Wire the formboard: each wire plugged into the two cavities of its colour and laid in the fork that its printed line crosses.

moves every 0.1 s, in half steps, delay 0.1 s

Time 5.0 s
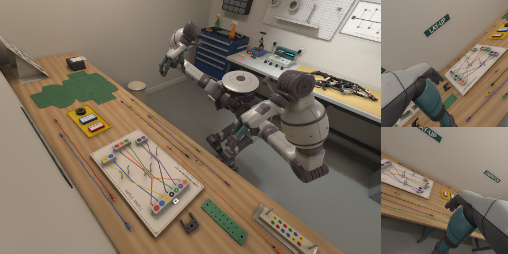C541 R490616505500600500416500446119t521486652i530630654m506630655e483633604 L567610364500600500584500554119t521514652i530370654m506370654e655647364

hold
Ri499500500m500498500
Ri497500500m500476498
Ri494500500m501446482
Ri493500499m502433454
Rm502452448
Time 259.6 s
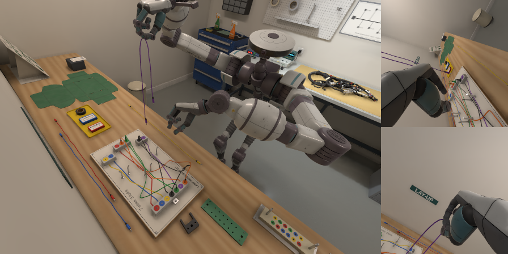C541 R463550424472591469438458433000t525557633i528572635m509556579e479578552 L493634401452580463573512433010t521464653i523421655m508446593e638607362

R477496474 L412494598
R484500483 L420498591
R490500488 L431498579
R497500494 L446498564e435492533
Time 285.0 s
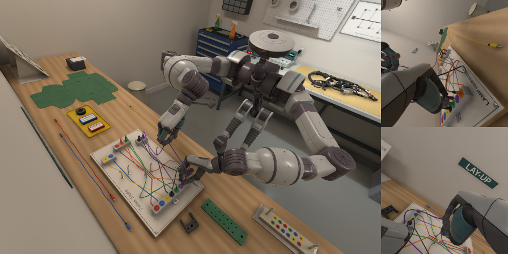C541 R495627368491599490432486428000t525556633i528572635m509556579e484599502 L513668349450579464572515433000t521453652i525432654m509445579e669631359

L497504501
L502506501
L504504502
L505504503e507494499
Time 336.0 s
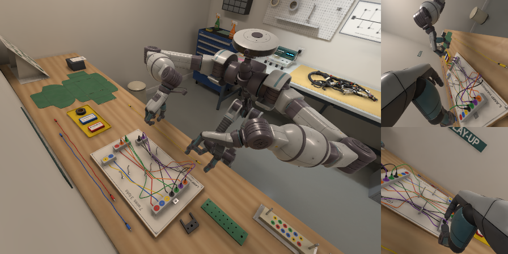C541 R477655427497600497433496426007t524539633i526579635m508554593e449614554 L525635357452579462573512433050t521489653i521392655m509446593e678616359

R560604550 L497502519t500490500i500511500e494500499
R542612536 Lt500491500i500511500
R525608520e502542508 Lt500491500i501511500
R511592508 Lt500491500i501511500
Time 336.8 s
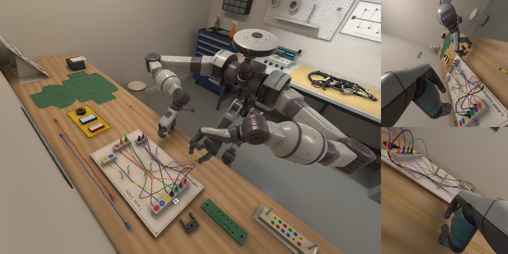C541 R487687435498600497432497427007t524539633i526579635m508554593e450628558 L525635360452579463573512433014t521466653i523418655m509446593e678616359

Lt500497500i500502500
Lt501493498i502509498m500500499
Lt500499500i500501500m500500501
Lt499500500
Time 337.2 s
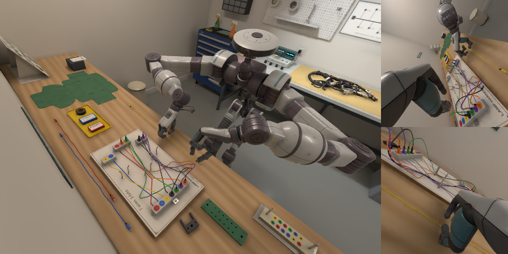C541 R487687435498600497432497427007t524539633i526579635m508554593e450628558 L525635360452579463573512433006t522461652i524424654m509446592e678616359

Lt499502501m500500501
hold
R500502500
R502512501
R503524499
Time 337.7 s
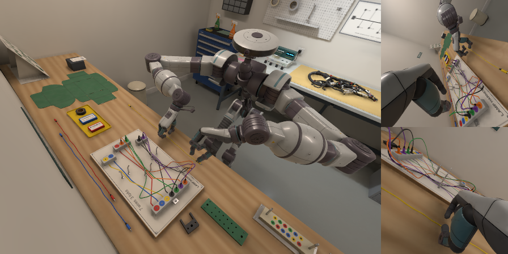C541 R487687435498600497432497427007t524539633i526579635m508554593e450628558 L525635360452579463573512433010t521463653i523421655m509446593e678616359

R503526499
R500520500
R500512500
R500508500 L500500500
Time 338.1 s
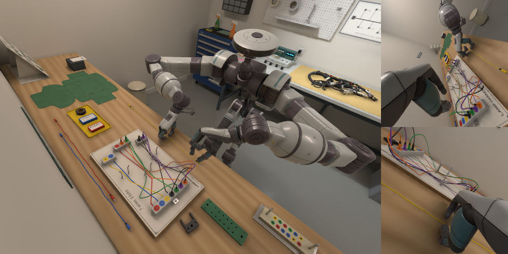C541 R488692435498600497432497427007t524539633i526579635m508554593e450630558 L525635360452579463573512433010t521463653i523421655m509446593e678616359

R500508500i500500501
R500506500i500499501
Rt501502500i500498500
Rt501506498i501494498m501500497
Rt502513495i502488495m501499496
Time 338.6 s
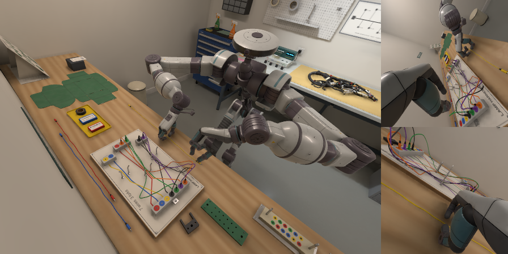C541 R488692435498600497432496427006t524540632i526578635m508554593e450630558 L525635360452579463573512433010t521463653i523421655m509446593e677616359

Rt502519491i503483491
Rt502518492i503485492m500500496
Rt502514494i502489495m500500496
Rt499492505i499506506m499501505
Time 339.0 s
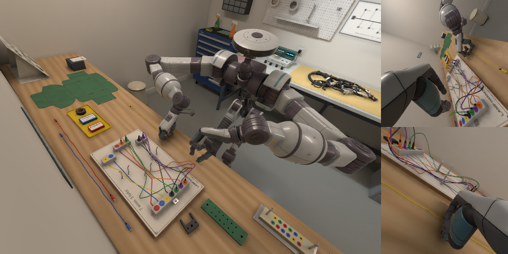C541 R488693435498600497432497427000t525551629i529567630m509554587e450630558 L525635360452579463573512433010t521463653i523421655m509446593e677616359

Rt498495504i498502505
Rt499499504i499501505
Ri499499503
Rt500504500i500498502
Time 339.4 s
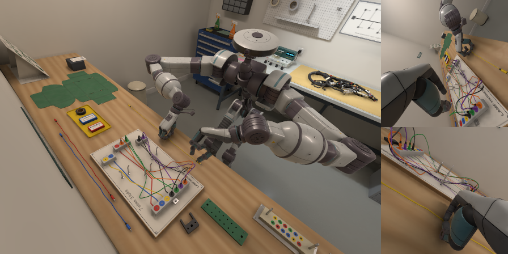C541 R488692435498600497432496427000t524548633i528566633m508554593e450630558 L525635360452579463573512433010t521463653i523421655m509446593e678616359

Rt500505500i500498502
Ri500497501
Rt500498499i499504501
Rt500493499i498508501
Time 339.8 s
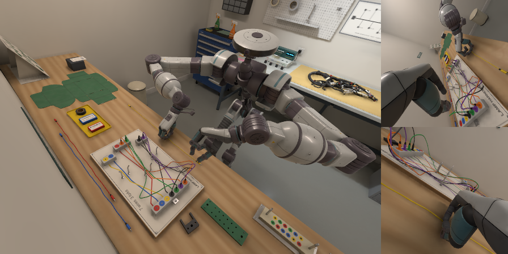C541 R488691435498600497432496427000t524550634i528565635m508554593e450630558 L525635360452579463573512433010t521463653i523421655m509446593e678616359

R499506502t501490499i498513501
Rt501489500i498516502
R498502499t500490501i497516503
R498500499t500493500i498512502
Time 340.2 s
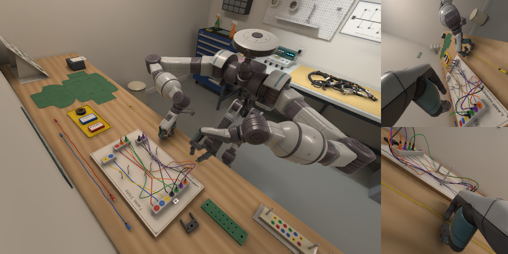C541 R488692435498600497432497427005t525540633i527577633m508554593e450630558 L525635360452579463573512432010t521463653i523421655m509446593e677616359

R498498499t500497500i498508502
R499494502t500502500i499504502
R499488502t500503500i500501502
R500484500t500503500i500497501
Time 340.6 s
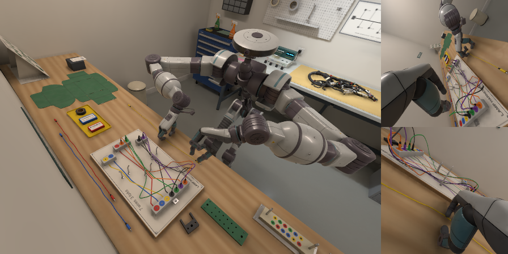C541 R488691435498600497432497427013t524536633i525586636m508554593e450629558 L525635360452579463573512433010t521463653i523421655m509446593e677616359

R500482500i501493499
R500488500i501493499
hold
hold
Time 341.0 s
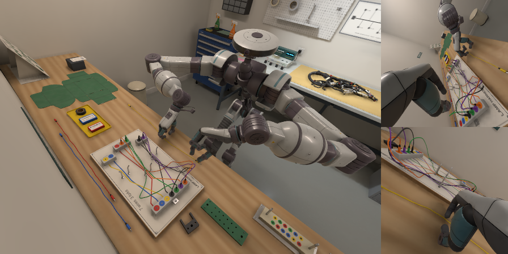C541 R488688435498600497432497427008t524539633i526579636m508554593e450628558 L525635360452579463573512433010t521463653i523421655m509446593e678616359

hold
hold
hold
R490498488
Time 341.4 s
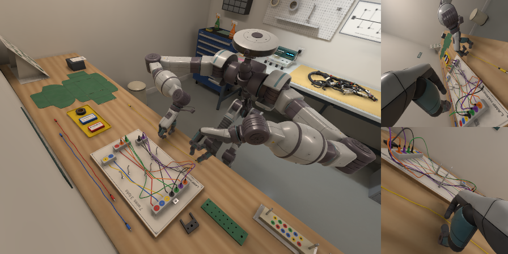C541 R488688435498600497432497427007t524539633i526578636m508554593e450628558 L525635360452579463573512433010t521463653i523421655m509446593e677616359

R482496479
R479494475
R482496479
R490498488
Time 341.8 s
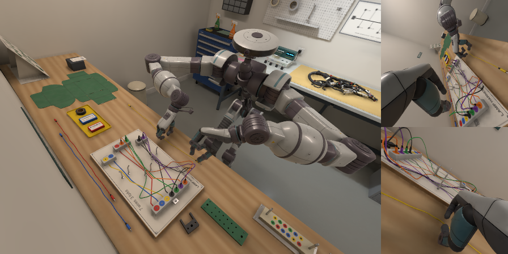C541 R484687432498600498432497427007t524539633i526578636m508554593e450628556 L525635360452579463573512433010t521463653i523421655m509446593e677616359

hold
hold
R500500500
hold
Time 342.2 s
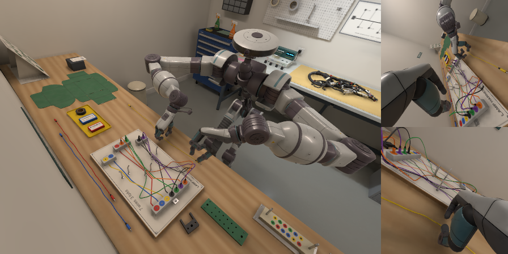C541 R483687431498600497432497427007t524539633i526578636m508554593e450628556 L525635360452579463573512433010t521463653i523421655m509446593e677616359

hold
R500506500
R502518501
R502526501500498500500
R502524501
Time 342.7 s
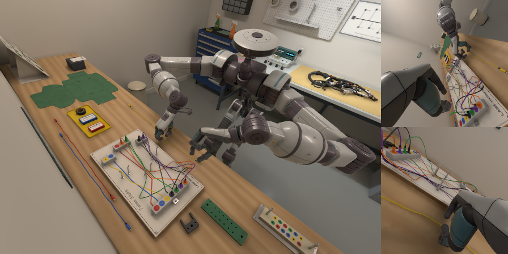C541 R484689431498600497432497427007t524539633i526578636m508554593e450630556 L525635360452579463573512433010t521463653i523421655m509446593e678616359

R500516500
R500510500
R500508500
Rt500501499i500496499m500500499
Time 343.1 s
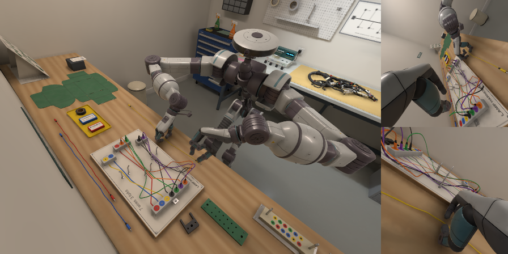C541 R484692431498600497432496426007t524539633i526578635m508554593e450631556 L525635360452579463573512433010t521463653i523421655m509446593e677616359

Rt501507497i502490496m501499496
Rt502513494i503485493
Rt502518492i503483491m500500496
Rt502516493i503486493m500500496
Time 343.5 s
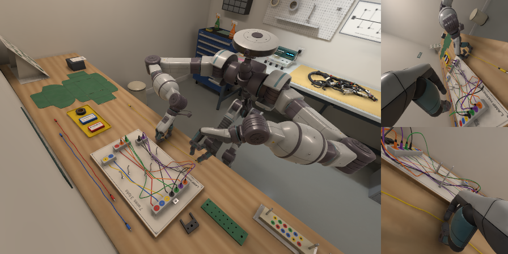C541 R484693431498600497432497426000t526548629i529566630m509554590e450631556 L525635360452579463573512433010t521463653i523421655m509446593e678616359

Rt501513495i502488496m500500496
Rt501514494i502487495m500500496
R500504500t502515493i503486494m500500496
Rt502517491i503484492m500500496
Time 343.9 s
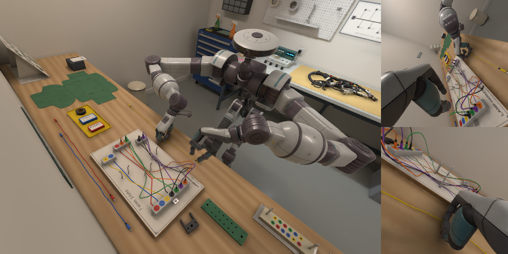C541 R484692431498600497432496426000t526550630i529564632m509554585e450631556 L525635360452579463573512433010t521463653i523421655m509446593e677616359

R500508500m500500496
R500508500m500501497
Rt502518490i503484491m500501498
R500506500m500502498
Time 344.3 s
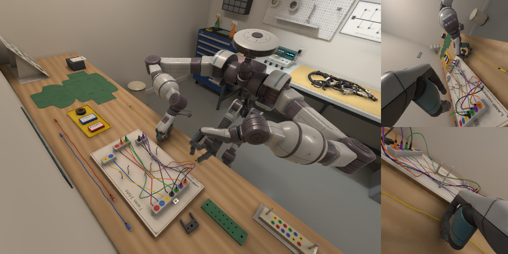C541 R484692431498600497432496426000t525550631i528563632m509555580e450631556 L525635360452579463573512433010t521463653i523421655m509446593e677616359

hold
hold
R500490500t502519490i503483490
R502478501
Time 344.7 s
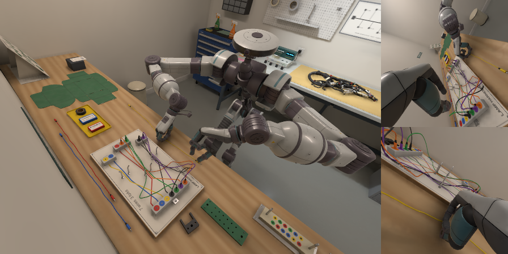C541 R484692431498600497432496426000t525550631i529563633m509556578e450631556 L525635360452579463573512433010t521463653i523421655m509446593e677616359

R503452499499500502500
R505428496t503520488i504482488
R510408490495500504500
R509436491
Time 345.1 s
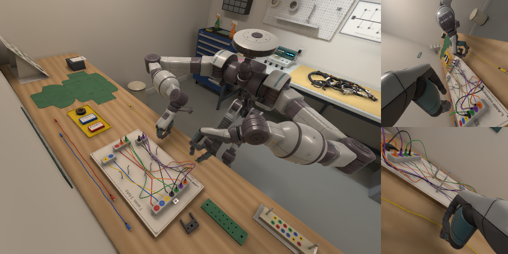C541 R484680430497600496433495426000t525550632i528563634m509556578e449626555 L525635360452579463573512433010t521463653i523421655m509446593e677616359

hold
hold
R497508501t503519488i504483489
R497514501t502514490i503488491m500499502
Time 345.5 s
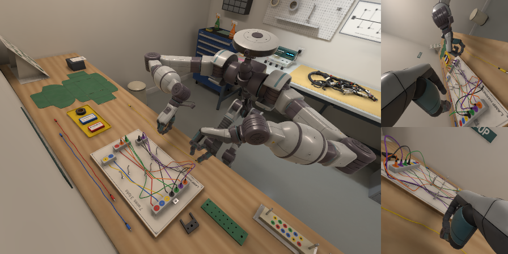C541 R485675429496600495433493426000t525550632i528563634m509556578e449625554 L525635360452579463573512433010t521463653i523421655m509446593e677616359

R495530504501498498500t501501496i501501497m500498508
R493542505504496497500t500489501i499514502m500500510
R493546505504496497500t499486502i498517503m500500507
R494540503503496499500i498513503m500500507
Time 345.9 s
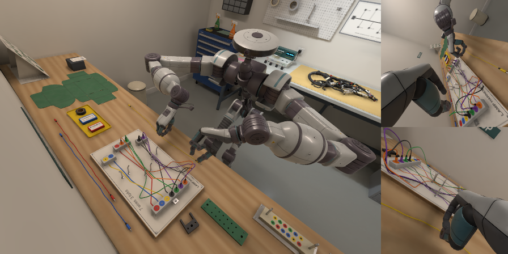C541 R484681430497600497434495425000t525545631i528571634m509555587e450628556 L525635360452579463573512433010t521463653i523421655m509446593e678616359

R496528503t499495501m500499505
R496518503
Rt500501500i500499500
R500502500
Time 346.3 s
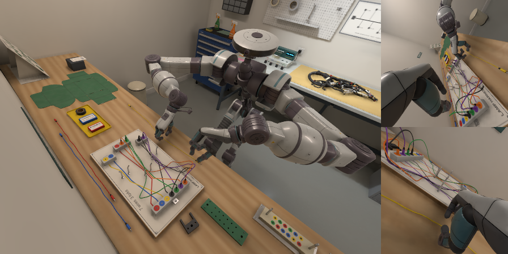C541 R483687431497600497435496424010t523537633i527580635m509554592e450630557 L525635360452579463573512433010t521463653i523421655m509446593e677616359

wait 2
Rt501501500
Ri500499500
hold
Rt500501500
R500502500501498498500
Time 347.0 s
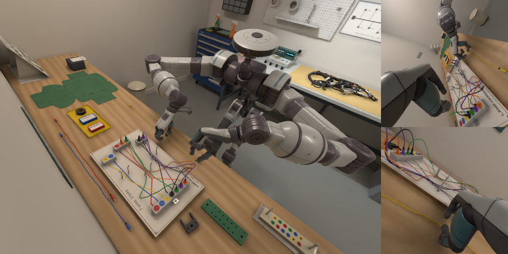C541 R483687430497600497435496424007t524538633i527578635m509554592e450630557 L525635360452579463573512433010t521463653i523421655m509446593e677616359

R500514500501496498500
R500524500
R500526500500496500500
R500520500
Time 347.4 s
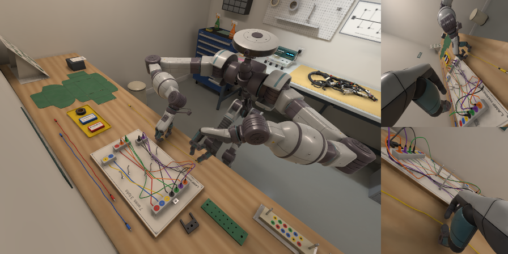C541 R483691430498600498437497423007t524539633i527578635m509554592e450631557 L525635360452579463573512433010t521463653i523421655m509446593e677616359

R500514500
R500508500
R500508500
hold
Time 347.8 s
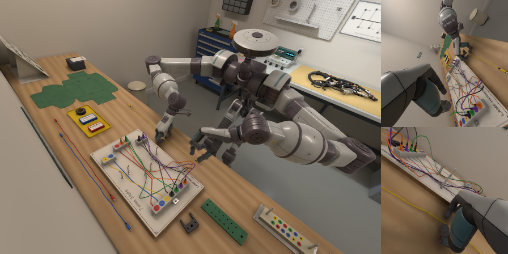C541 R483692430498600497437497422007t524539633i526578635m509554592e450632557 L525635360452579463573512433010t521463653i523421655m509446593e677616359

R500506500i499500501
Ri499499501
Rt500504501i500496501
Ri500496500
Rt500504500i500495500
R500506500t500503500i500495500
Rt500503500
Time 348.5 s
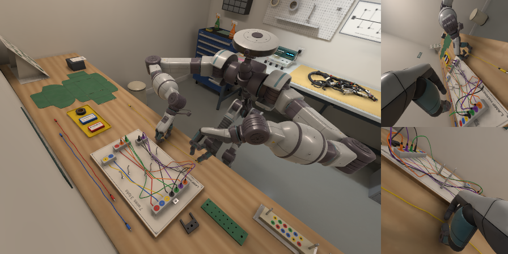C541 R483692430498600497437497422001t524543633i527573635m509554592e450632557 L525635360452579463573512433010t521463653i523421655m509446593e677616359

Rt500503500i500496500
Rt500503500i500496501
Rt500503500i500496501
Rt500504501i500497501
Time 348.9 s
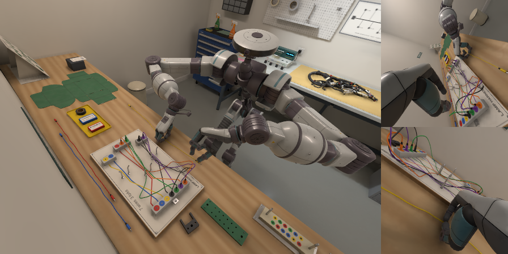C541 R483692430498600497437497422000t524546633i528568635m509554592e450632557 L525635360452579463573512433010t521463653i523421655m509446593e678616359

hold
Rt500504500i500497500
Rt500505500i500496500
hold
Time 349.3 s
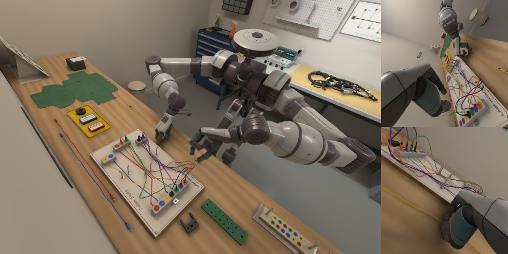C541 R483692430498600497437497422000t524549634i528566635m509554592e450632557 L525635360452579463573512433010t521463653i523421655m509446593e677616359

Rt501504497i501496498
Rt502513492i502488493m500500497
Rt503521487i504481487m500499496
R500504500t503523486i502479486
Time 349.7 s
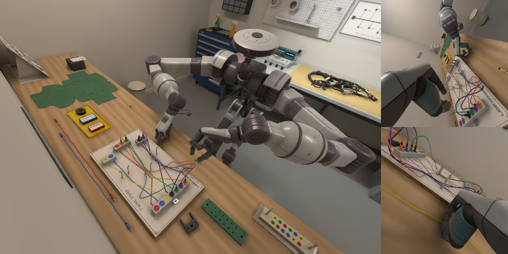C541 R483692430498600497437497422000t526550634i533564635m509554591e450632558 L525635360452579463573512432010t521463653i523421655m509446593e677616359

Rm500500496
R500506500m500500496
Rm500500496
Rm500500496
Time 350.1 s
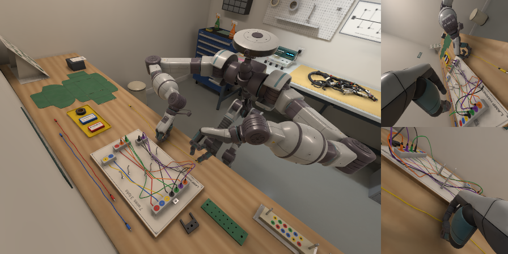C541 R484692430498600497437497422000t524550634i528565635m509554586e450632557 L525635360452579463573512433010t521463653i523421655m509446593e678616359

Rm500500496
Rm500500496
Rm500501497
R500500500m500501498
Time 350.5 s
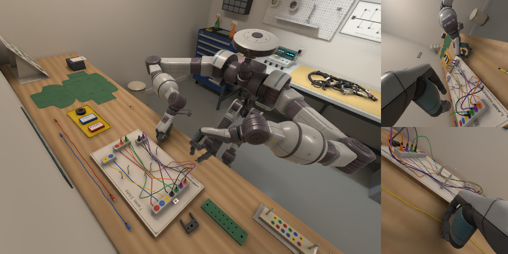C541 R484692430498600497437497422000t524550634i528565635m509554581e450632557 L525635360452579463573512433010t521463653i523421655m509446593e677616359

Rm500502498
R497498501i504479485
R499490502
R500482500
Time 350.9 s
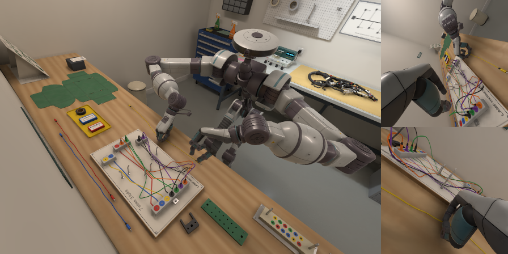C541 R483691430498600498437497422000t523550634i528564636m509556579e450632557 L525635360452579463573512433010t521463653i523421655m509446593e677616359

R500476500
R500474500
R500472500
R500470500
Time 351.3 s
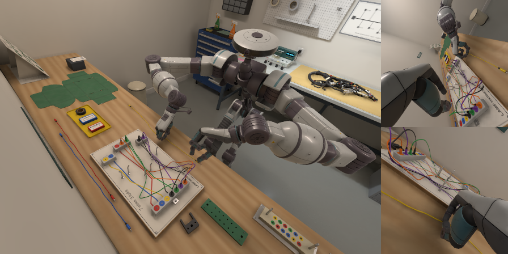C541 R483686430498600497437497422000t523550634i528564636m509556579e450629557 L525635360452579463573512433010t521463653i523421655m509446593e677616359

R500474500
R500478500
R500488500
hold
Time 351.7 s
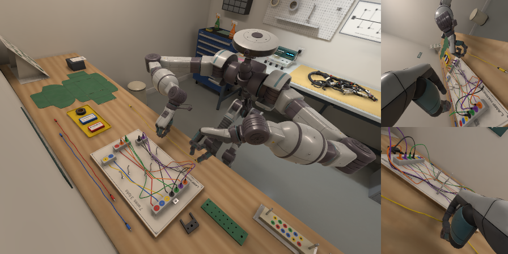C541 R484681430498600497437497422000t523550634i528564636m509556578e450628557 L525635360452579463573512433010t521463653i523421655m509446593e677616359

hold
hold
hold
R500490500
R500474500
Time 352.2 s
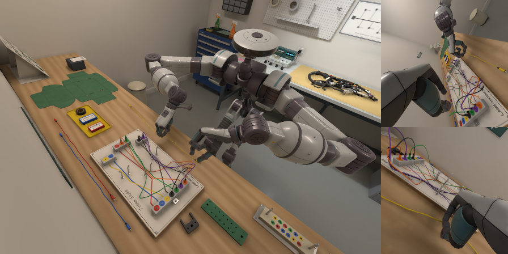C541 R483680430498600498437497422000t523550634i528564636m509556579e450627557 L525635360452579463573512433010t521463653i523421655m509446593e677616359

R501452498
R504434497497502501500
R509416491495502504500e497460485
R515406485494502506500e496456473
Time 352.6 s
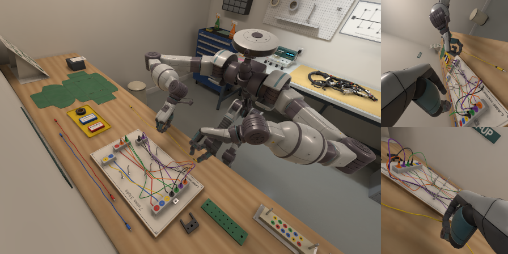C541 R484668430497600496436495423000t523550634i528564636m509556579e449622556 L525635360452579463573512433010t521463653i523421655m509446593e677616359

R521392477490502510500e497456462
R528384472486502513500e498452458
R530376469484504514500
R532376470484504512500
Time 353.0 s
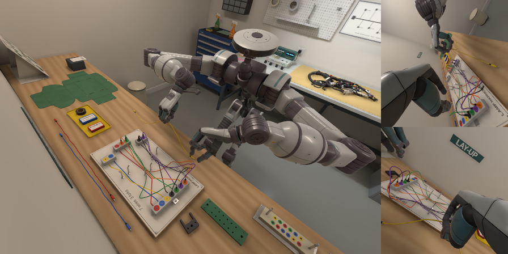C541 R489644424489598487436482425000t523550634i528564636m509556578e449612548 L525635360452579463573512433010t521463653i523421655m509446593e677616359

R531378471484504512500
R528378472485504515500
R521376477485504515500e510432460
R510376490484502514500
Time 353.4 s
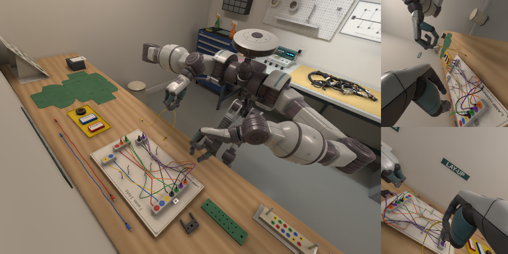C541 R494618418479595477436469430000t523550634i528564636m509556578e450600537 L525635360452579463573512433010t521463653i523421655m509446593e677617359

R485382519486502513500
R457398547488502510500
R432426572493502505500
R417452587
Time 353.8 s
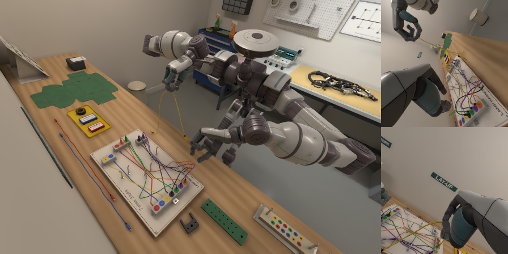C541 R487597425472591469438458433000t523550634i528564636m509556578e451593548 L525635360452579463573513432010t521463653i523421655m509446593e677617358

R413470592e507518635
R414476588
R424480579
R434484569
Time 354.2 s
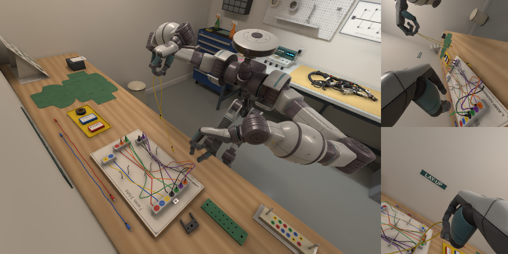C541 R470591443472591469438458434000t523550634i528564636m509556578e454598574 L525635360452579463573512432010t521463653i523421655m509446593e678617359

R448486556
R460490542
R472492528
R483496516
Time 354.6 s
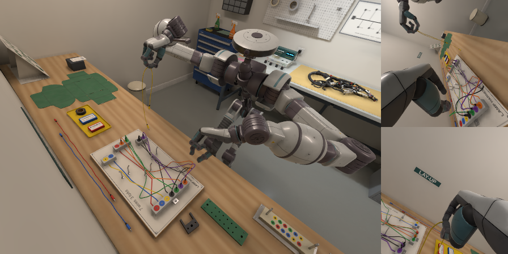C541 R461589453472591469438458434000t523550634i528564636m509556578e457601586 L525635360452579463573512432010t521463653i523421655m509446593e677617359

R492498507
hold
R500500500
hold
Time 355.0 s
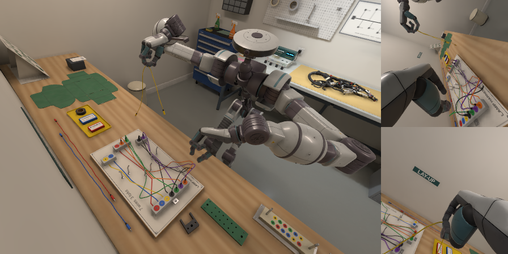C541 R460589454472591469438458434000t523550634i528564636m509556578e457602587 L525635360452579463573512433010t521463653i523421655m509446593e677617359

hold
hold
hold
hold
